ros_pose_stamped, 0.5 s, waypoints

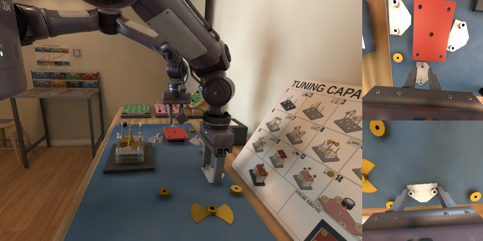R 601 -143 877, 0 0 -100, 8 100 0, 69. L 595 204 909, 0 -1 -100, -99 12 0, 27. Base. Camera 380 -562 1148, 29 91 -29, 96 -29 4
right_pose: {position: {x: 0.6011, y: -0.1429, z: 0.8766}, orientation: {x: -0.040, y: -0.999, z: 0.002, w: 0.001}}
right_gripper: {position: 0.0691}
left_pose: {position: {x: 0.5951, y: 0.2041, z: 0.9091}, orientation: {x: 0.662, y: -0.750, z: 0.001, w: 0.003}}
left_gripper: {position: 0.0266}
base: {forward: 0.0000, left: 0.0000, turn_left: 0.000}

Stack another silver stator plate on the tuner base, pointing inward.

right_pose: {position: {x: 0.5606, y: -0.1038, z: 0.9645}, orientation: {x: -0.211, y: -0.978, z: 0.000, w: 0.000}}
right_gripper: {position: 0.0651}
left_pose: {position: {x: 0.5949, y: 0.2037, z: 0.9100}, orientation: {x: 0.662, y: -0.750, z: 0.001, w: 0.004}}
base: {forward: 0.0001, left: -0.0001, turn_left: 0.000}
